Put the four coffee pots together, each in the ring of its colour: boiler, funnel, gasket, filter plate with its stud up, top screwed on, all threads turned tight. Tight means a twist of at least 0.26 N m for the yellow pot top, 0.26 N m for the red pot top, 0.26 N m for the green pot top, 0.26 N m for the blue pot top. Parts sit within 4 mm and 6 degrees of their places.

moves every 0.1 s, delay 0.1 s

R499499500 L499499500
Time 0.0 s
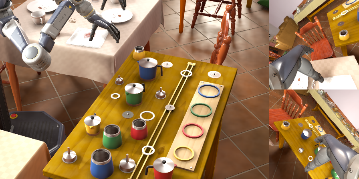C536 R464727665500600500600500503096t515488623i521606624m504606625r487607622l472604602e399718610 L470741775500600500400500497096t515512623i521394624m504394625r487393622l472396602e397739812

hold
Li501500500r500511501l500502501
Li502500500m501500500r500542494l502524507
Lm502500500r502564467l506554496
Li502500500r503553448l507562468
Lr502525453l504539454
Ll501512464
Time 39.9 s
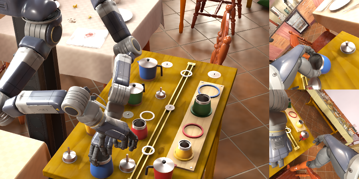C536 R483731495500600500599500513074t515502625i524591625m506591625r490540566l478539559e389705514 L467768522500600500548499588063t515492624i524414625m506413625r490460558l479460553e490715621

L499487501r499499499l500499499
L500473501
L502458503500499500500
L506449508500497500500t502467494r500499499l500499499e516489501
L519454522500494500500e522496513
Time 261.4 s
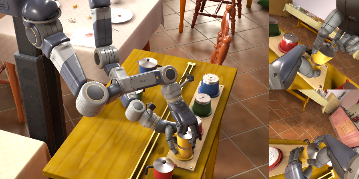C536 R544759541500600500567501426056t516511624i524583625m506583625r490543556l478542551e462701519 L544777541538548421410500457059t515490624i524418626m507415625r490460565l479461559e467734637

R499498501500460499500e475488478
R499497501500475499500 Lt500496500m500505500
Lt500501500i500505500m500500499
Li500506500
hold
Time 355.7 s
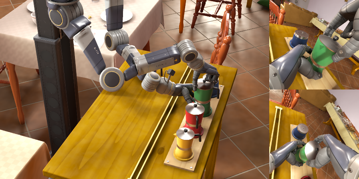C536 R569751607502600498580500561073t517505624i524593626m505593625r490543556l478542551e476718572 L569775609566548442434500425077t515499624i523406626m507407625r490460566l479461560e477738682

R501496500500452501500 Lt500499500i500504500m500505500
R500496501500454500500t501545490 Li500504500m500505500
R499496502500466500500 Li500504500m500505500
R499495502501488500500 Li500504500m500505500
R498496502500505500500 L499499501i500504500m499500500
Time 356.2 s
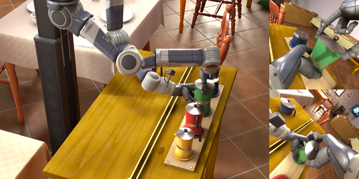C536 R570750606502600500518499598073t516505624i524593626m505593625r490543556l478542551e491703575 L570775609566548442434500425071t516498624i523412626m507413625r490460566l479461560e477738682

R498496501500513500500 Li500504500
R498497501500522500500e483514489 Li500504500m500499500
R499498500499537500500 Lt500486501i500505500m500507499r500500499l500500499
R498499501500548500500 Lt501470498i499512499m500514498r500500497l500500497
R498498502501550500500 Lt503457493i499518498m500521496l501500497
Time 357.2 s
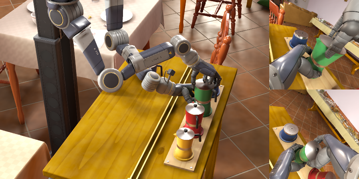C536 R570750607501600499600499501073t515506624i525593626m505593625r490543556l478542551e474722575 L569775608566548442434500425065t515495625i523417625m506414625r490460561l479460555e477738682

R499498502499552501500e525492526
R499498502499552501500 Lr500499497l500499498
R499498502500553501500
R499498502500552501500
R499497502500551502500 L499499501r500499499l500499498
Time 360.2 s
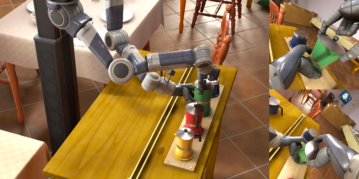C536 R570751606502600500538499593073t516505624i524593626m506593625r490543556l478542551e484709571 L570775608566548442434500425073t515499624i523410625m506411625r490460566l478461559e477738682

R499496502500488500500 Li500505500m500505500
R498497501500505500500 Lm501500500
R498497501500513500500 Li500505500
R498497501500522500500 Lt500498500i501500500m500501500
R498498501500537500500e472524486 L499499500t500485501i500506500m499508499r500500499l500500499
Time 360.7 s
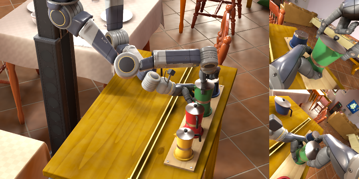C536 R570750606502600500531500595073t514505624i524593626m506593625r490543556l478542551e489705574 L570775608566548442434500425071t515500624i524415626m507413625r490460566l478461559e477738682

R498498501500547500500 Lt501470499i499514499m499515498r500500497l501500497
R498498502501550500500 Lt502459494i498520497m499520495
R498498502500550500500 Lr500500497
R498498503500550500500t505545490i497475499 Lt503460493i498521497m500521495r500500497l501500498
R499498503500550500500 Ll500500498
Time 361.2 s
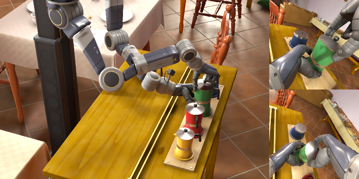C536 R570751607501600499593499537072t514506624i524593626m506593625r490543556l478542551e475718571 L569775608566548442434500425065t514496625i524417625m506415625r491460562l479461557e477738682

R500498503500551501500 Li498520497r500500497l500500498
R500498502500552501500 Lm499521495r500500497l500500498
R499498502500552501500e524493526
R499498502499552501500 Lt504460493r499499498l500499498
R500498502499553501500
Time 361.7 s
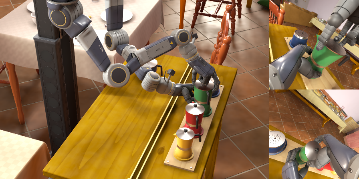C536 R570751607500600500584500446073t515506624i524593626m506593625r490543556l478542551e479721582 L569775608566548442434500425065t514496625i524417625m506415625r491460559l479461553e477738682

R500497502500552501500
R499497502500551501500 Lr500499499l500499499
R499497502500547501500t505545490 Lt503472498i499514499m500515498
R498497502500532501500 Lt501492500i500504500m500504500
R498497502500517500500 Lt500501500i500499500m500499500r500501501l500501501
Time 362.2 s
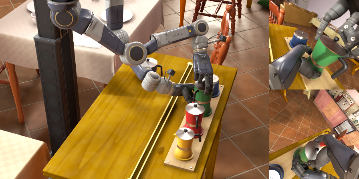C536 R570751607499600500509500400073t516506624i524593626m506593625r490543556l478542551e495709602 L570775609566548442434500425065t514496625i524416625m507415625r490459557l478459552e477738682

Lt500502500i500498500m500498500
Lt500503500i499497500m500497500
Lt501504500i499495500m500496500
Lt501505500i499489500m499491500r500500503l500500502
Lt501503500i500491500r500500504l500500503
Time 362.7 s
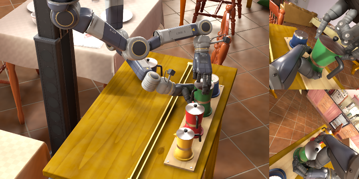C536 R570751608499600500500500400073t516505624i524593626m506593625r490543556l478542551e498705606 L569775608566548442434500425075t514500624i523411625m507410626r490460558l478460553e477738682

R499498501500493500500 Lt501501500i500495500m500496500r500501504
R499497501500475500500e488516477 Lt501499500r500499504
R498498501501459500500 Li500501500r500499504l501500502
R497498500501449500500 Lr500499503
R497498500501445500500 Lr500500502
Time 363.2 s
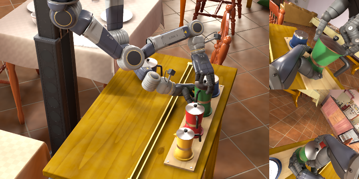C536 R570751608499600499542500409073t517505624i523593626m506593625r490543556l478542551e493712597 L570775608566548442434500425083t515502624i523404626m507404626r490459565l478460557e477738682

R497497500501443500500e468519461 Ll500500502
R498497501501443500500
R498497501501445500500
R498498501501447500500e484499473 Ll500501501
R498498500501448500500
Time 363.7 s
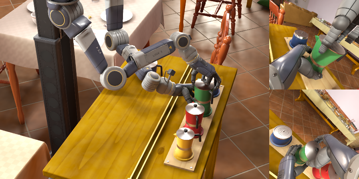C536 R570751607500600498600500491073t517505624i523593626m506593625r490543556l478542551e476722579 L570775608566548442434500425082t515502624i523405626m507404626r490460566l478460559e477738682

R499497499501450500500t502545490
R500497499501450500500 Lt500495500i500504500m500504500
R500497499501450500500
R500496500501451500500 Lt500495500i500504500m500505500
R500496501500454500500 Lt499500500i500504500m500505500
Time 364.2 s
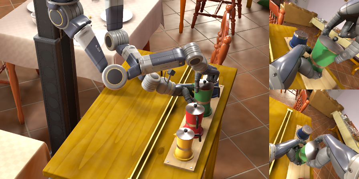C536 R570751607502600499566499575073t517505624i523593626m506593625r490543556l478542551e478714570 L569775608566548442434500425075t515498624i523408626m507407626r490460566l478461559e477738682

R500496501500456500500 Lt500501500i500504500m500505500
R500496501500465500500 Li500504500m500505500
R499496502500482500500t501545490 Li500504500m500505500
R498497502500495500500 Li500504500m500499500
Li500505500m500499500
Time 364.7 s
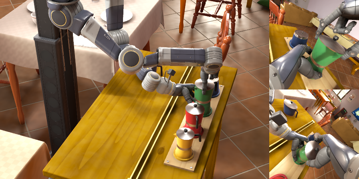C536 R570751607501600500514499599073t516505624i523593626m506593625r490543556l478542551e493701576 L570775609566548442434500425071t515499624i523414625m506413626r490460566l478461559e477738682

Li500505500
Lt500494501i500502500m500503500
Lt500478500i500509500m500511499r500500498l501499498
Lt501464496i499516498m499517496r500500497
Lt502460493i499520497m499520495l501499497
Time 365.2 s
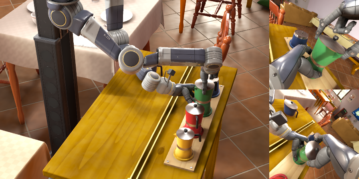C536 R570751607501600501514499599073t515505624i523593626m506593625r490543556l478542551e493700576 L570775608566548442434500425067t515496625i524416626m507413626r490460565l479461558e477738682

Lt502460493i498521497m499520495r500500497
Lm500520496r500500497l500500498
Ll500500498
Lr500500497l500500498
R499497501500502500500
R499498501500516500500 Lr500499497l500499498
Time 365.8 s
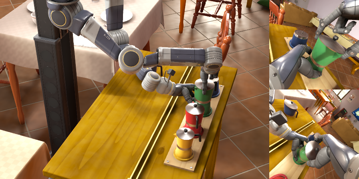C536 R570751607501600501514499599073t515505624i523593626m506593625r490543556l478542551e493700576 L570775608566548442434500425065t516495625i523417625m507414625r490460560l479460554e477738682

R498499501499533500500e473525482
R497499501499543500500e467532486
R497498502500548500500e467539504 Lr499499498l500499498
R498497502500551500500
R499497502500552500500e479527515
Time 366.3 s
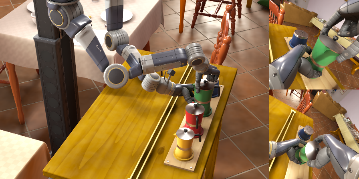C536 R570751607501600499574500567073t514505624i524593626m506593625r490543556l478542551e480715572 L569775608566548442434500425065t515495625i523417625m507414625r490458557l478459552e477738682

R499498502500552500500 Lr500498499
R499498503500552500500
R499498503499553500500
R499498503499554501500t505545490i498475499
R500498502499555501500
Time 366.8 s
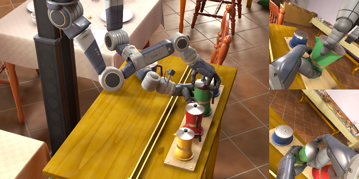C536 R570751607500600499597499476073t514506624i524593626m506593625r490543556l478542551e474725582 L569775608566548442434500425065t514495625i523417625m507414625r490457556l478458551e477738682

R500498502499556501500e533481530
R500498503499556501500
R500498502499554501500
R499498502500551501500
R498497503500536500500 Lt504461493m499520496
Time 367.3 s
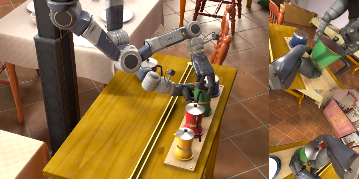C536 R570751607499600500531500405073t515505624i524593626m506593625r490543556l478542551e490715599 L570775608566548442434500425065t514495625i523417625m507414625r490457556l478458551e477738682

R498497503499516500500
hold
hold
hold
hold
R499498501501504500500 Lt503474498i499514499m499513498
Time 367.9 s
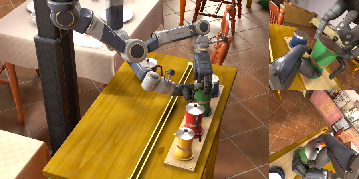C536 R570751608498600499508499400073t516505624i524593626m506593625r490543556l478542551e496708607 L570775609566548442434500425065t515495625i523417625m507414625r490457556l478458551e477738682

R498497501501507500500 Lt501494500i500503500m500503500
R498497501501502500500 Lt500501500i500499500m500499500
R499497501501491500500 Lt500502500i500498500m500498500
R499498500501473500500 Lt500503500i500497500m500497500
R498498500501458499500e475530466 Lt500504500i500493500m500495500r500501501l500500501
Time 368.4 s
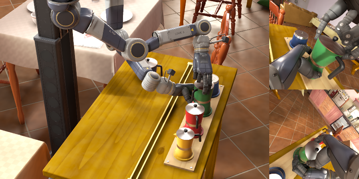C536 R570751608498600499508499400073t516505624i524593626m506593625r490543556l478542551e496708607 L570775609566548442434500425070t515497624i524415625m507412625r490457556l478458551e477738682

R497498500501449500500 Lt500505500i500489500m500493500r500502504l501502503
R497498500501446500500 Lt500503500i500492500m500495500r500501503l500501503
R498497500501445500500 Li500497500r500502506l501502505
R498497500501444500500e472513468 Lr500501504l500501503
R498497500501445500500 Lr500500504l500500503
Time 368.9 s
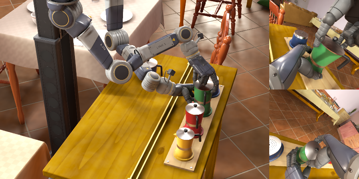C536 R570751607499600498584500446073t516505624i524593626m506593625r490543556l478542551e480723589 L569775608566548442434500425083t514502624i524404626m507405626r490458560l478460554e477738682

R498497500501446500500 Lr500500503l500500502
R499497500501447500500
R499497499501449500500 Lt501499500r500500502l500500502
R500497499501449500500 Lt501495500i500504500m500505500r500501502l501501502
R500497499501448501500
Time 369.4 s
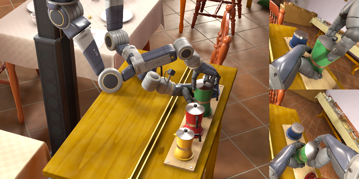C536 R570751607501600498591500542073t516505624i524593626m506593625r490543556l478542551e474722576 L570775608566548442434500425083t515502624i524405626m507405626r490459565l478460558e477738682

R501497500501449501500 Lt500496500i500504500
R501496500500453501500 Lt500496500i500504500m500505500
R500496501500457500500 Lt499500500i500504500m500505500
R499495502501471500500 Li500504500m500505500
Li500504500m500505500
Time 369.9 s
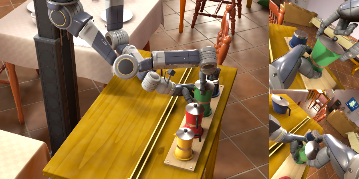C536 R570751606502600500524500597073t516505624i524593626m506593625r490543556l478542551e491705576 L570775608566548442434500425071t516497624i524411626m507412626r490460566l479461560e477738682

R498496501500498500500 Li500504500m499500500
Rt502546490 Li500504500m500499500
Li500505500
Lt500489501m500506499r500499499l500499499
L499499500t501473499i499512499m500514498r500500497l500500498
Lt502459495i498519498m499520496l501500497
